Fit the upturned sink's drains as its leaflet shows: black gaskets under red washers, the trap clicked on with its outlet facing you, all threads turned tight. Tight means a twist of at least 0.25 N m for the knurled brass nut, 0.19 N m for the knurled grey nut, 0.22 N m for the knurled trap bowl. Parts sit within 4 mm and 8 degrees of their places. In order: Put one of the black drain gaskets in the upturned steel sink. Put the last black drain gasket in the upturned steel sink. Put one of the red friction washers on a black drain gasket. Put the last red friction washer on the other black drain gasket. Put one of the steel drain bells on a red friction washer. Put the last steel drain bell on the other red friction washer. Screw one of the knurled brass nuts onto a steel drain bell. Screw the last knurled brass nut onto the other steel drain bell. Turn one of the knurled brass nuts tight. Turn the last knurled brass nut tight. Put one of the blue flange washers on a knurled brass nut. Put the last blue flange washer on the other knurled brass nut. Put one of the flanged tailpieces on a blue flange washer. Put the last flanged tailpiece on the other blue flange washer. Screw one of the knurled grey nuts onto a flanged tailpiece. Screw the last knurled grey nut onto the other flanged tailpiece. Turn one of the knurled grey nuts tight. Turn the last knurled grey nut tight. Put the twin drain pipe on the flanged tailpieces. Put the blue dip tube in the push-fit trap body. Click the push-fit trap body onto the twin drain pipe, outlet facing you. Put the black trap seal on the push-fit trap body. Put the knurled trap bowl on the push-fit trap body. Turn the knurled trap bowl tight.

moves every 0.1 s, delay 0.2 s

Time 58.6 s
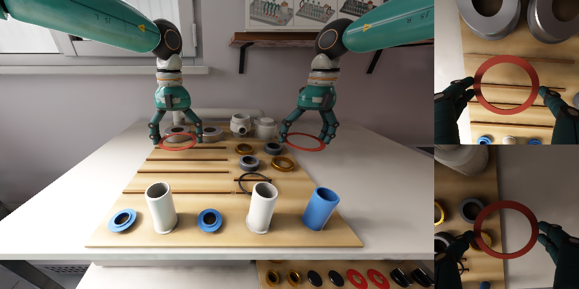C530 R564546348501600500600499501107t500436646i512560647m488560646e599473283 L473548346499600500600501501107t500563646i512438647m488438647e425472292 E500530

B500481500
B500480500
B500479500
B500478500
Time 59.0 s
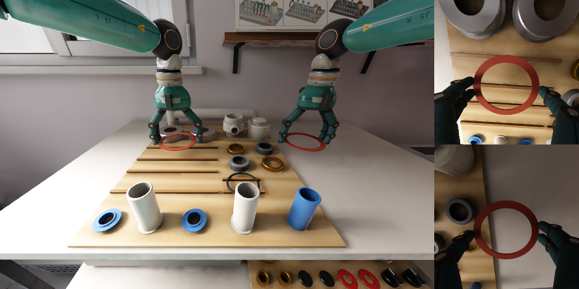C530 R564546348501600500600499501107t500436646i512560647m488560646e600473283 L473548346499600500600501501107t500563646i512438647m488438647e427472292 E500530

B500476500
B500475500
B501474501
B501473501
